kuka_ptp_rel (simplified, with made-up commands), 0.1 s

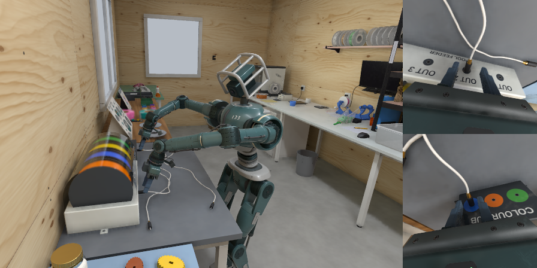R joints 109 73 -119 103 -103 64 -131, 496 -421 73, 35 -10 -93, 28 96 0, 33. L joints 101 18 -114 71 -88 57 -139, 627 82 78, 36 -9 -93, 24 97 0, 48. Torso joints 441. Base. Camera 915 1056 664, -48 -82 -31, -87 50 3

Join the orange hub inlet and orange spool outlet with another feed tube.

R: PTP_REL {A1 1.17, A2 1.14, A3 0.78, A4 1.67, A5 -0.51, A6 3.11, A7 3.80}
L: PTP_REL {A1 1.65, A2 1.16, A3 -0.66, A4 2.02, A5 -0.71, A6 1.60, A7 5.93}
L: GRIP(83.8)
